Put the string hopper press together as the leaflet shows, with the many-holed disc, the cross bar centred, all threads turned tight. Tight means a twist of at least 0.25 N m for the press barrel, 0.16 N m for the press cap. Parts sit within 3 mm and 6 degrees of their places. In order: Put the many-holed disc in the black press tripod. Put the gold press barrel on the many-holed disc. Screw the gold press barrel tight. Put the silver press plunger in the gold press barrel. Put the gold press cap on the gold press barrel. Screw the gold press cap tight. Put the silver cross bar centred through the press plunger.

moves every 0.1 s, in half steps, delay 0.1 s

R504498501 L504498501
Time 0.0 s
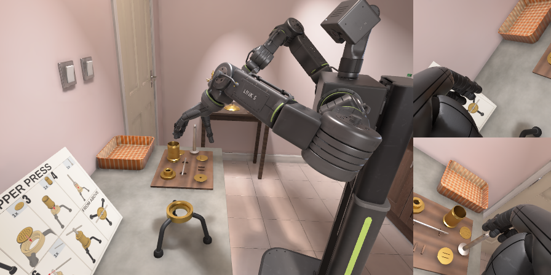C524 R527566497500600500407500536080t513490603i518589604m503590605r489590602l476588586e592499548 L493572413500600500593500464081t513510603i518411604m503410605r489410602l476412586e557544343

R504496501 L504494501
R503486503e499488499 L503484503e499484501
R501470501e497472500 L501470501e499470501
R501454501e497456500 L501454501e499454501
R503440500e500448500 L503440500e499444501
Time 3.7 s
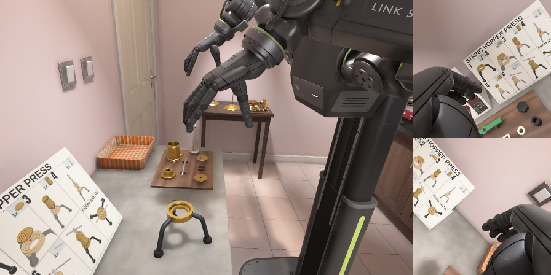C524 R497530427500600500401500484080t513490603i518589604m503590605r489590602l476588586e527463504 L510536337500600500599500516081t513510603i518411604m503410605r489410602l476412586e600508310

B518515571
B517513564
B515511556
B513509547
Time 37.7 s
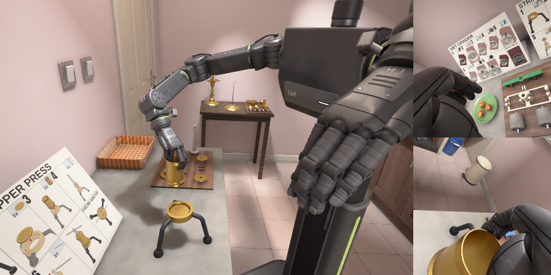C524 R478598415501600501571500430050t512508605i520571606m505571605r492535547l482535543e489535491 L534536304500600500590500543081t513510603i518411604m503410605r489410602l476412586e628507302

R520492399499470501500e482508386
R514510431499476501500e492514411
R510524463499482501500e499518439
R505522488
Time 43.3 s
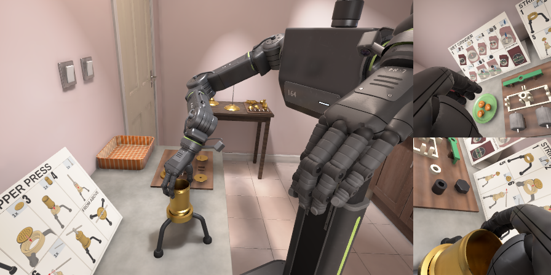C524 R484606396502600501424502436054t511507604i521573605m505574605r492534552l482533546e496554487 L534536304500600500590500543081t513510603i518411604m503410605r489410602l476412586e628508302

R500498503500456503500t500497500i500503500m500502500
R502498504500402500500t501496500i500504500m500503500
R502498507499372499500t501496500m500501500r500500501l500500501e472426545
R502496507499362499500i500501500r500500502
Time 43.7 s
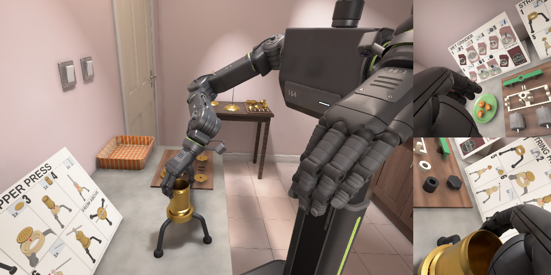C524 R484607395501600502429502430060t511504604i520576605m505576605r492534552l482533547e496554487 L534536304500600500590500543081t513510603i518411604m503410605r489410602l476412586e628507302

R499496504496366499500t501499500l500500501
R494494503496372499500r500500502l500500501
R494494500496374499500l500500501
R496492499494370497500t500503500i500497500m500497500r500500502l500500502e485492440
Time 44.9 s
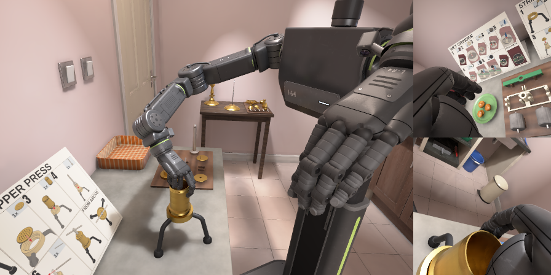C524 R484606396501600500584499445053t513507604i520572605m505573605r492534554l482533549e489541472 L534536304500600500590500543081t513510603i518411604m503410605r489410602l476412586e629507302

R503498500501520501500t500515499l501500498
R501500499500564503500r500500498l500500498
R500500500500604503500r500500498l500500498e502488575
R500500500500626503500r500500498l500500498
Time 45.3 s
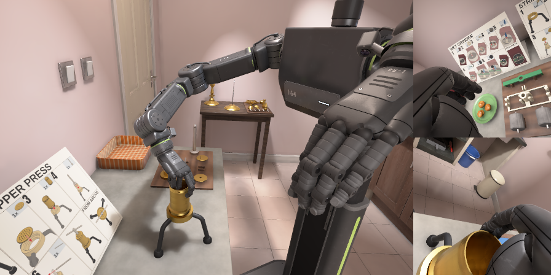C524 R484606396500600501577500436052t514507604i520571605m506572605r492533551l483533546e489541475 L534536304500600500590500543081t513510603i518411604m503410605r489410602l476412586e629507302

R501500501499628501500
R503500500497626500500t499515499r499501498l500501498e512502558
R504500498496624499500e529548545
R503500500497628500500
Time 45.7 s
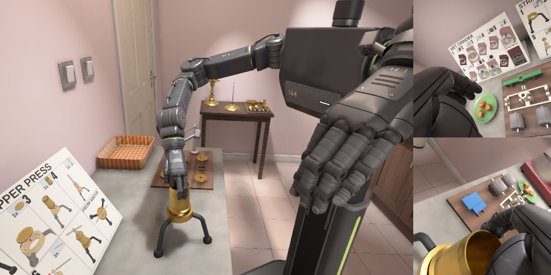C524 R484606396499600502507502400052t513507605i520571605m505572605r492534549l482534544e490540489 L534536304500600500590500543081t513510603i518411604m503410605r489410602l476412586e628507302

R500500500496636502500t501513499i500495500m500495500
R497498500496642504500t502505500i500498500m500498500
R497498500497640506500t502499500i500501500m500499500
R499498501499606504500t501498500m500501500
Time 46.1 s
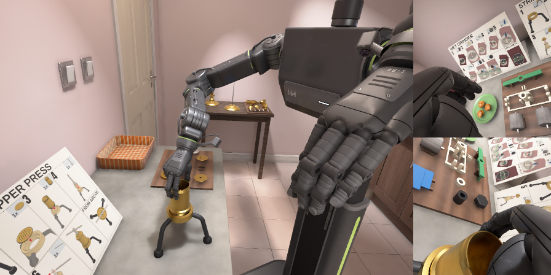C524 R484606395501600501436501423053t512507605i520571605m505573605r491534548l482534543e497554487 L534536304500600500590500543081t513510603i518411604m503410605r489410602l476412586e628507302

R499498501500556503500t501498500i500502500m500502500
R500500503501482501500t501498500i500503500m500503500e495488509
R502502504501420501500t501497500i500504500m500504500
R502500507501380499500t501497500m500502500
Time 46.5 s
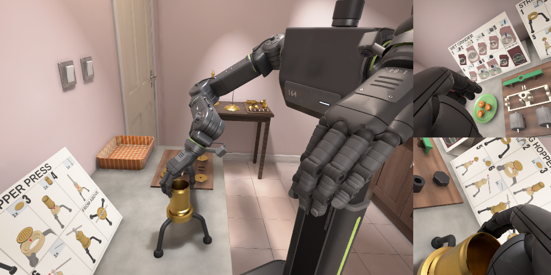C524 R484606395500600500419500441058t513504605i520574605m506575605r491534548l482534543e497555486 L534536304500600500590500543081t513510603i518411604m503410605r489410602l476412586e628507302

R502498507501364499500t500498500i500502500r500500502l500499502
R500496506499364499500r500500503l500499503e462416512
R497496503496370499500i500501500
R492494503496374499500l500500504
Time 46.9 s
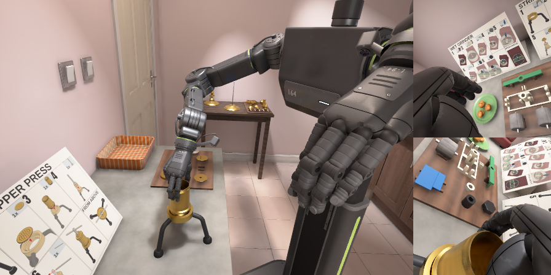C524 R485607396500600503473503404062t513501605i520576605m506577605r491534550l482533545e493546490 L534536305500600500590500543081t513510603i518411604m503410605r489410602l476412586e628507302

R493494502496372499500r500500502e479476449
R497494500497366497500t500505500i500495500m500495500r500500504l500500503
R501494499497360497500
R504492498497382494500m500495500
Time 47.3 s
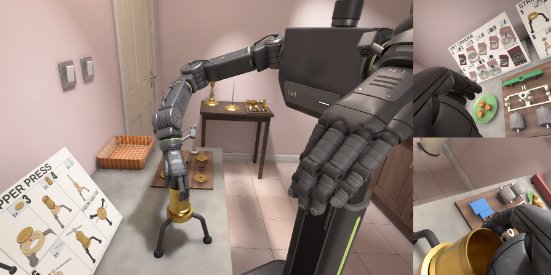C524 R483607396498600502545503411061t513502605i520576605m506576605r491534553l482533549e489540483 L534536304500600500590500543081t513510603i518411604m503410605r489410602l476412586e628507302

R506492500497424494500t499505500i500501500m500500501
R503496503499490499500t499501500i500499500m500499500
R502498504500558500500t500507500i500497500m500497500e500492544
R502500504501604501500t500512500i499494500m500494499r500500498l501500498
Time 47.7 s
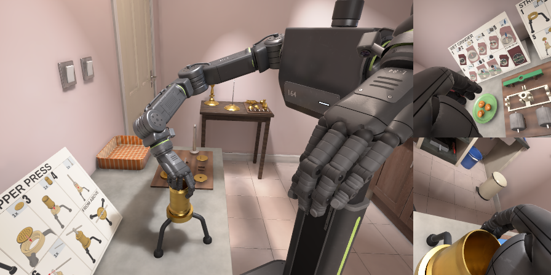C524 R483606396499600500580501439055t513505605i520573605m505573605r491534555l482533550e489542475 L534536304500600500590500543081t513510603i518411604m503410605r489410602l476412586e629507302

R503500503500626500500t501515499i499493500m500494499
R503500503497630500500t502513499m500494499r500500498
R507498501496626499500t502514499i499492500m500492499r500500498l501500498e515510557
R508498500494624500500t502513499r500500498e530550547
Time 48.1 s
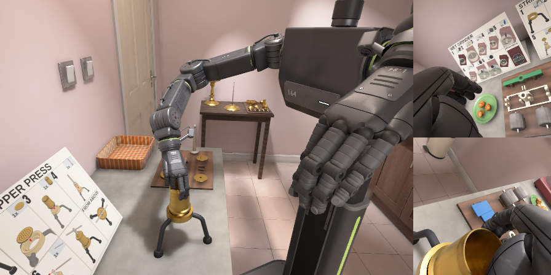C524 R483607396499600503531503405052t512508605i520573605m506572605r492534553l482533548e489539485 L534536305500600500590500543081t513510603i518411604m503410605r489410602l476412586e629507302

R506498500496628502500t503513499r500500498l500500498
R503498500496638502500t504510500i500495500m500494500
R501498499496644504500t502503500i500498500m500498500r500500501l500500501
R501496499496638504500t500499500i500501500m500501500
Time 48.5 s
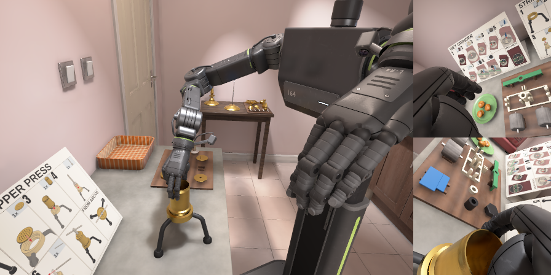C524 R484607396501600502460503408052t510507604i520572605m505572605r492534551l482533546e494548490 L533536304500600500590500543081t513510603i518411604m503410605r489410602l476412586e629507302

R501496499496600504500t500499500i500501500m500501500
R500498500497548503500t501498500i500502500m500502500
R500500503500476503500t501498500i500503500m500502500
R502500504501416501500t501497500i500503500m500503500e479452541
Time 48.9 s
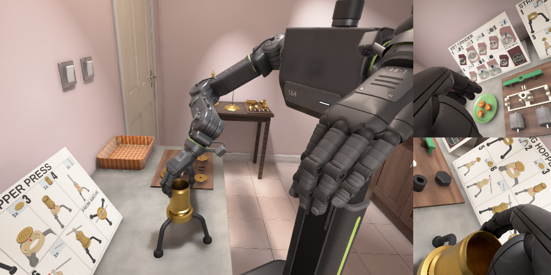C524 R484606395500600500414500448056t510505604i520573605m505574605r492534552l482533547e499559484 L534536304500600500590500543081t513510603i518411604m503410605r489410602l476412586e628507302

R503498506500378500500
R502498507500364497500t500498500
R500496506499364499500t501499500r500500501l500500501
R497494503497368497500i500501500r500500502e462422482
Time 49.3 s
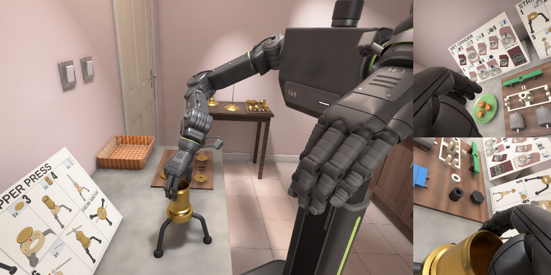C524 R484607396500600502456502410061t510503604i520576605m505577605r492534552l482533547e495550490 L534536305500600500590500543081t513510603i518411604m503410605r489410602l476412586e628507302

R493494502496370499500t502499500l500500501
R493492499496368499500t502501500i500499500m500499500r500500502l500500502
R497494500497364497500t501505500i500496500m500495500
R501492499496360496500
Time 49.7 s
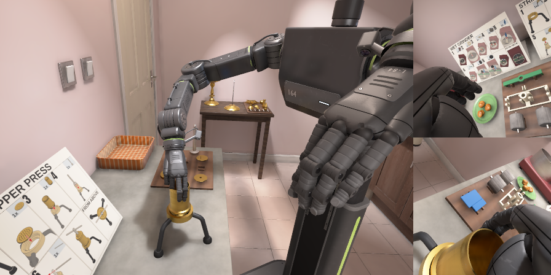C524 R483607396498600503539503408061t512502604i520576605m505577605r492534555l482533549e489541483 L534536304500600500590500543081t513510603i518411604m503410605r489410602l476412586e629507302

R504494498497390494500t500505500i500496500m500495500
R506494500497434494500t500501500i500499500m500499500
R504496501t500506500i500498500m500498500
Rt499512499i500496500m500496499r500500497l500500498
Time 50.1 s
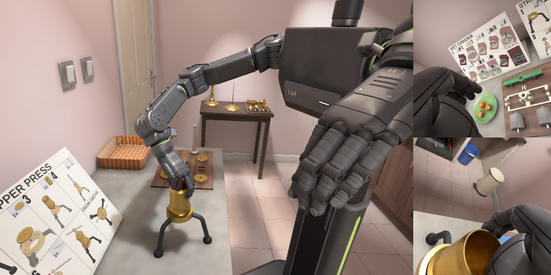C524 R483607396500600500582501442055t513505604i520573605m505573605r492534555l482533550e489543473 L534536304500600500590500543081t513510603i518411604m503410605r489410602l476412586e629507302

Rt500515499i500495500m500494499l501500498
hold
Rt500510500m500495500
Rt500502500i500499500m500499500r500500501l500500501
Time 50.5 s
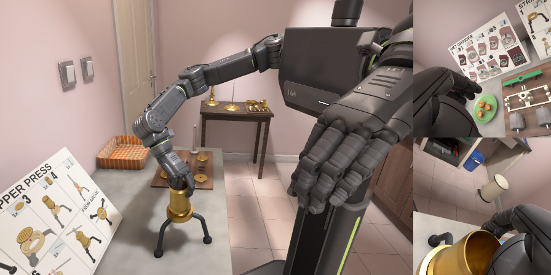C524 R483606396500600500584500445052t514507604i520572605m505572605r492534553l482533548e489543472 L534536305500600500590500543081t513510603i518411604m503410605r489410602l476412586e629507302

Rt500499500i500501500m500501500
Rt500499500i500502500m500502500
Rt500498500i500503500m500503500
Rt499498500i500504500m500504500
Rt499497500m500504500
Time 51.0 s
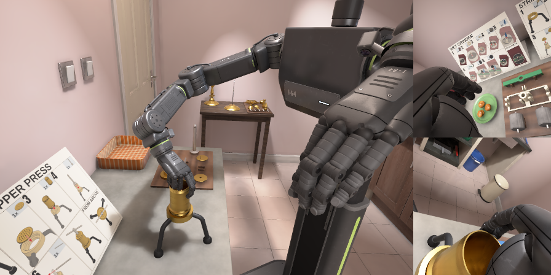C524 R484606396500600500584500445058t514503604i520574605m505574605r492534554l482533549e489543472 L534536304500600500590500543081t513510603i518411604m503410605r489410602l476412586e629507302

hold
Rr500500501
Rl500500501
Rt499500500i500501500r500500501
Rr500500501
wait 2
R500498506499498501500t500504500i500497500m500496500
Rt500505500i500496500m500495500
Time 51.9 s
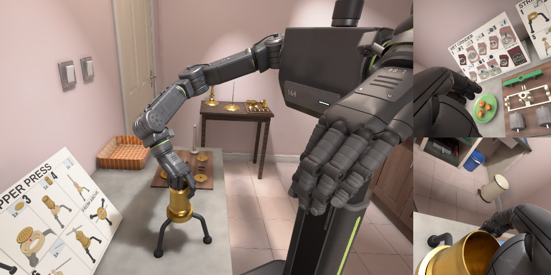C524 R484606396500600500584500445062t513502604i520577606m505577605r492534555l482533550e489543472 L534536304500600500590500543081t513510603i518411604m503410605r489410602l476412586e629507302

R500500506t500505500i500496500m500495500
Rt500505500i500496500m500495500
Rt500501500i500496500m500496500
Ri499500500m500499500
Rt500506500i500499500m500498500
Rt500512500i500496500m500495499r500500498l500500498
Rt501516499i500494500m500493499l501500498
Rr500500497
R502498504i499493500m500492499l501500498
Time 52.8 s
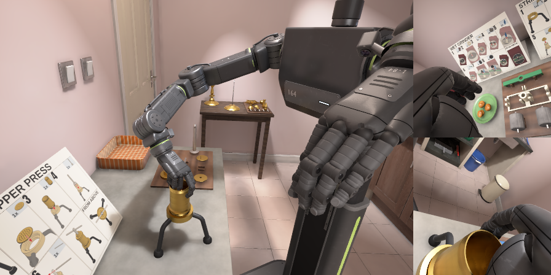C524 R483606396500600500584500446052t513507605i520572605m505572605r492534553l482533548e489543472 L534536304500600500590500543081t513510603i518411604m503410605r489410602l476412586e629507302

Rt500514499r500500498
Rr500500498l500500498
Rr500500498l500500498
hold
Rr500500498l500500498
hold
R500500503500524500500e498494517
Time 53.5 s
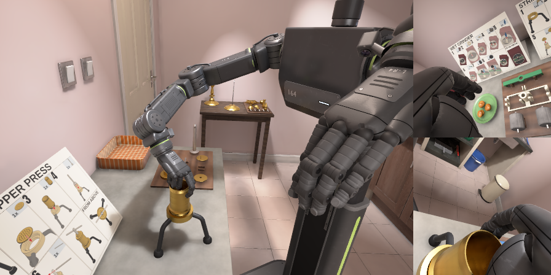C524 R483606396500600500584500446052t513507605i520572606m505572605r492534549l482533545e489543473 L534536304500600500590500543081t513510603i518411604m503410605r489410602l476412586e629507302

R500500503500568500500r500501499l500501499
R500500503500608500500
R500500503500630500500
R500500503499634501500
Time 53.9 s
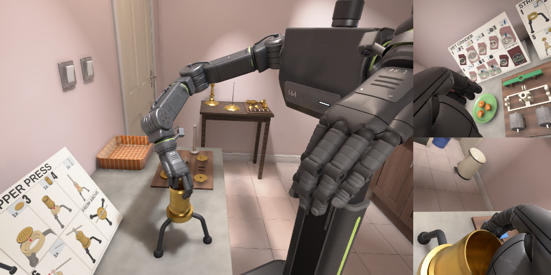C524 R483607396499600501557502418052t512508605i520572606m505572605r492534548l482534543e489542479 L534536304500600500590500543081t513510603i518411604m503410605r489410602l476412586e629507302

R504500501497630500500t501513499m500491499r499501499l500501499e518512557
R504500501496626499500e532550545
R501500501494632500500
R499500501496638502500t502509500i500495500m500493500
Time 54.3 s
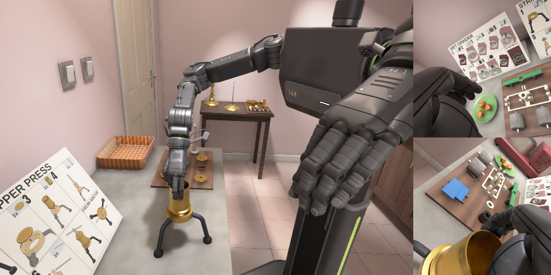C524 R484607396501600502477502403052t511508604i520572606m505573605r491535547l482535543e493546491 L534536304500600500590500543081t513510603i518411604m503410605r489410602l476412586e628507302

R499500501497644503500t501503500i500498500m500498500
R499498501499636504500t500499500i500501500m500501500
R499498501499596504500t500499500i499501500m500501500
R499498501499542504500t500498500i499502500m500502500
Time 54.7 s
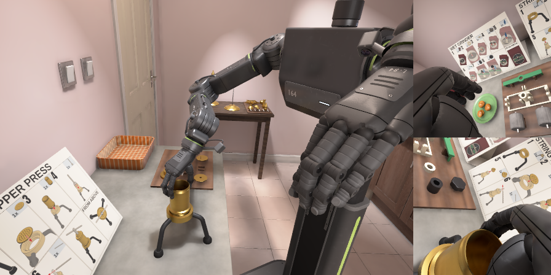C524 R484607396501600500417501444055t512506605i520574606m506574605r491535547l482535543e499559485 L534536304500600500590500543081t513510603i518411604m503410605r489410602l476412586e628507302

R500500503500470503500t500498500i500503500m500502500e491480516
R502500504501412501500t500497500m500503500
R503500506500376500500
R502498507499362499500t501497500r500499503l501498502
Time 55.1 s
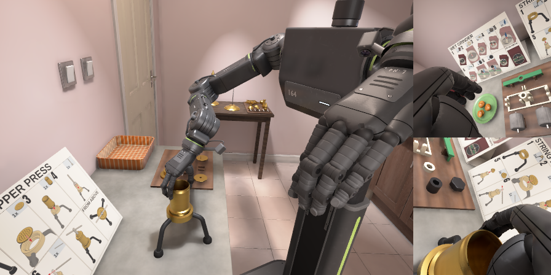C524 R484607396500600502440502420061t511503605i520576606m506577605r491535547l482535543e497553489 L534536304500600500590500543081t513510603i518411604m503410605r489410602l476412586e628507302

R500496506497364497500l501498503
R494494503496368499500l500499504
R493494502496368499500r500498503l500499503
R494492500496364499500t500502500i500499500m500498500r500499505l500500505
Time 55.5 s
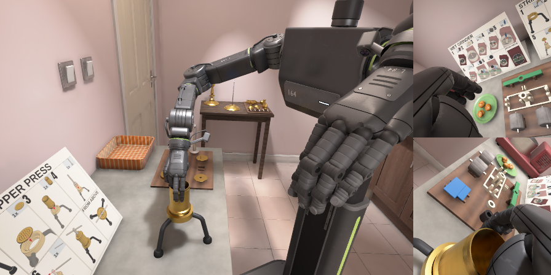C524 R484608397499600503514503401063t512502605i520576606m506578605r491534551l482533546e491543489 L534536304500600500590500543081t513510603i518411604m503410605r489410602l476412586e628507302

R499492499496360496500t500505500i500496500m500495500r500500505
R501492499496362496500i499500500
R504492498496396496500t500505500m500501500
R503494500497446497500t500504500i500502500m500502500
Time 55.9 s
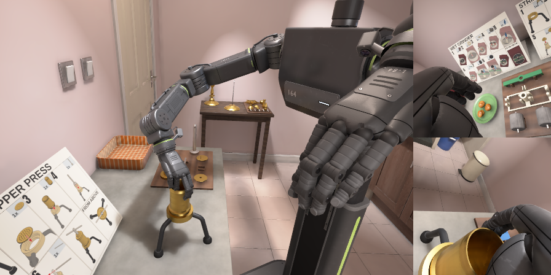C524 R483607396499600500578501437057t513506605i520576605m505575606r491534556l482533550e490544475 L534536304500600500590500543081t513510603i518411604m503410605r489410602l476412586e629507302

R503498503500520500500t500502500i500499500m500498500e498494511
R503500503501580501500t500507500i500495500m500494499r500500498l500500499
R502500504501618501500t500513499i500493500m500492499l501500498
R502498504500632500500t501513499i500494500r500500497
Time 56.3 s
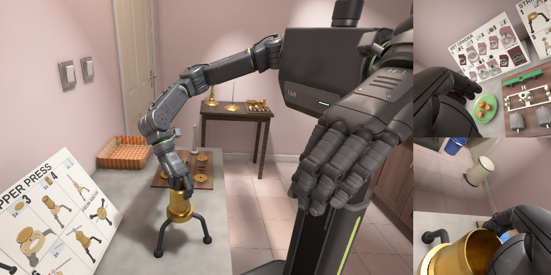C524 R483607396499600502565502424054t512508605i520574605m506574605r491534555l482533550e489543477 L534536304500600500590500543081t513510603i518411604m503410605r489410602l476412586e629507302

R504498501496634499500t502514499i499493500m500492499l501500498e513496569
R506498500494632500500i499492500m499491499r500500498l500500498e522522553
R506498500494632500500r500500498l500500498
R503498500496638502500t503512499
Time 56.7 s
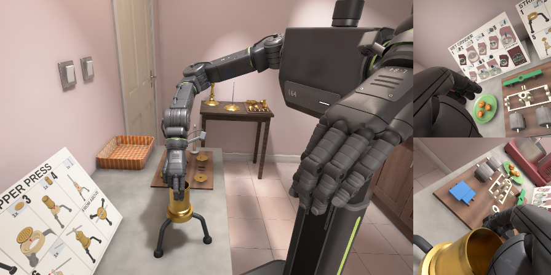C524 R483607396500600503495503400052t511509604i520574605m505574605r491534552l482533547e491543489 L534536304500600500590500543081t513510603i518411604m503410605r489410602l476412586e629507302

R501496499494642503500t502506500i500497500m500496500
R500496497496644504500t501500500i500501500m501500500r500500501l500500501
R499496499496618504500t500499500m501501500
R500496500496572504500t500499500i500502500m500502500
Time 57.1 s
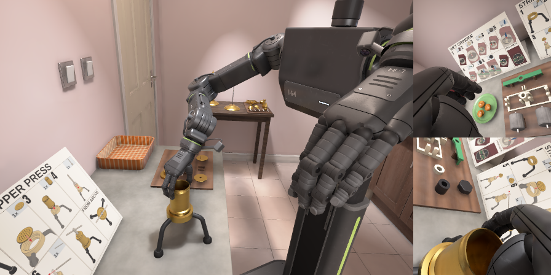C524 R484607396501600502425502434054t511507604i520575605m505574605r492534552l482533547e497555488 L534536305500600500590500543081t513510603i518411604m503410605r489410602l476412586e628507302

R500498500497504503500t500499500i500503500m500503500e499498499
R501498501499438501500t501498500i500504500m500504500e482462532
R502498504500390500500t501498500i500502500m500502500
R502498507500368500500t500498500i500499500
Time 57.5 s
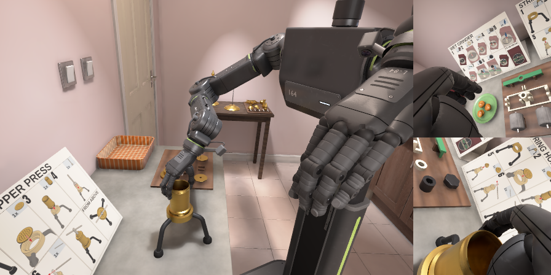C524 R484607395500600501426501433060t512505604i520578605m506578605r492534552l482533547e498557486 L534536304500600500590500543081t513510603i518411604m503410605r489410602l476412586e628507302

R500496506499362499500t500497500i500499500m500499500r500500501l500500501
R499496504497366497500r500500502e461418492
R494494503496370499500t501498500l500500501
R492492500496370499500r500500502l500500501
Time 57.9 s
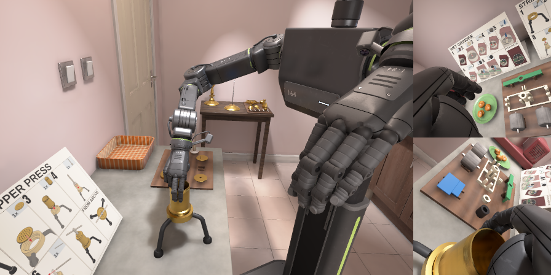C524 R484608397500600503496503400062t512502604i520577605m506578605r492534554l482533548e492545490 L534536305500600500590500543081t513510603i518411604m503410605r489410602l476412586e628507302

R496492499496366499500t501505500i500496500m500495500l501500502
R501492499496362496500i500495500
R504492498496376496500i500499500m500499500
R503494500497418494500t500505500i500502500m500501500e495504428
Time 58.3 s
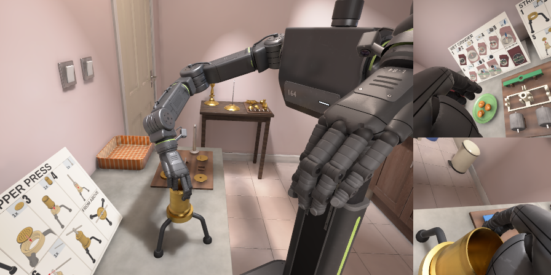C524 R483607396499600501566502425056t513506604i520575605m505575605r492534555l482533550e489542481 L534536304500600500590500543081t513510603i518411604m503410605r489410602l476412586e629507302

R501496501497458497500t500503500i500498500m500498500
Rt500508500i500495500m500495500r500500498l500500498
R503498503t500513499i500492500m500492499
Rt500513499r500500497
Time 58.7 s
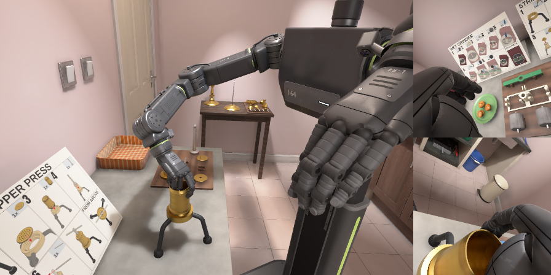C524 R483607396500600500584500446053t514508605i520573605m505573605r492534554l482533549e489543473 L534536304500600500590500543081t513510603i518411604m503410605r489410602l476412586e629507302

R501498501501504501500t500515499i499493500m500493499l500500498
R501498501501538501500r500500498
R503500500501582501500r500500498l501500498
R503500500501616501500r500500498l501501498e504484582
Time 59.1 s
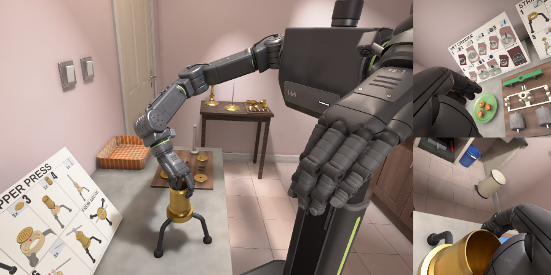C524 R483607396499600501577501437052t514508605i520572605m506573605r492533552l482533547e489543474 L534536304500600500590500543081t513510603i518411604m503410605r489410602l476412586e629507302

R501500501500632503500
R503500500497632500500r500500498l500500498e511496567
R506500500496630499500e528538555
R504500498494632500500
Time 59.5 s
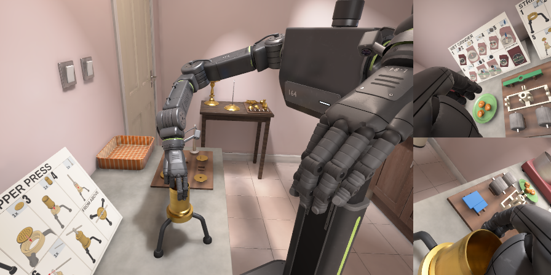C524 R484607396499600503515503401052t514508605i520573605m506573605r492533550l482534545e490540486 L534536304500600500590500543081t513510603i518411604m503410605r489410602l476412586e629507302

R501498499497636503500i500493500r500501499l500501499
R499498499496642504500t501507500i500497500m500496500l500500499
R499498499497644506500t501500500i499500500m500499500r500500501l500500501
R497498500497622506500t501499500i500501500m500501500r500499501
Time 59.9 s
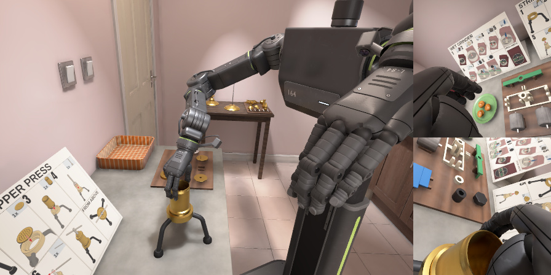C524 R484607396501600501434502425053t511507605i520573605m506574605r492534549l482534544e497555488 L534536304500600500590500543081t513510603i518411604m503410605r489410602l476412586e628507302

R499498501499578504500t501499500i500502500m500502500l500500501
R500498503500512503500t501498500i500503500m500502500
R502500504501444501500t501498500i500503500m500503500e484466529
R500500506503394500500t501497500m500502500
